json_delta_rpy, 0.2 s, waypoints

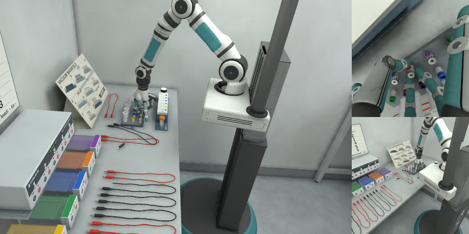R 516 -80 38, 0 0 -100, 98 20 0, 14, tips 0 -15 146, 108 -35 134, 8 12 146, -9 13 146, -109 -35 133. Base. Camera 143 1178 843, 12 -84 -53, -98 -19 9

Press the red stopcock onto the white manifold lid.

{"arm": {"position": {"x": -28.6, "y": 0.8, "z": 45.1}, "grip": 0.00, "thumb": {"thumb_x": 0.0, "thumb_y": 26.9, "thumb_z": -20.2}, "index": {"index_x": -7.0, "index_y": 1.9, "index_z": 5.5}, "middle": {"middle_x": -13.6, "middle_y": -19.4, "middle_z": -17.1}, "ring": {"ring_x": 15.7, "ring_y": -20.4, "ring_z": -17.4}, "little": {"little_x": 9.4, "little_y": 3.1, "little_z": 7.9}}, "base": {"forward": 0.1, "left": -0.1, "turn_left": 0.0}}
